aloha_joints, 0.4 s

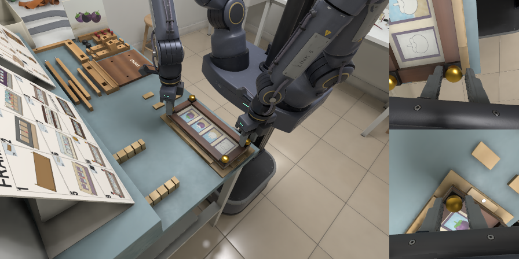R joints 9 44 27 117 -60 46 -67, 391 -118 60, 0 0 -100, -75 -66 0, 33. L joints -26 33 -19 140 -38 16 123, 284 158 60, 0 -1 -100, -97 25 0, 34. Torso joints 538. Base. Camera 742 344 634, -47 -44 -77, -74 67 7
[-0.458, 0.568, -0.324, 2.438, -0.667, 0.273, 2.149, 0.31, 0.154, 0.776, 0.475, 2.044, -1.055, 0.795, -1.168, 0.30, 0.538, 0.000, 0.000, 0.000]

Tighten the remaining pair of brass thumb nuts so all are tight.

[-0.611, 0.606, -0.500, 2.434, -0.267, 0.234, 2.659, 0.12, 0.268, 0.827, 0.624, 2.041, -1.151, 0.892, -2.005, 0.12, 0.537, 0.000, 0.000, 0.000]
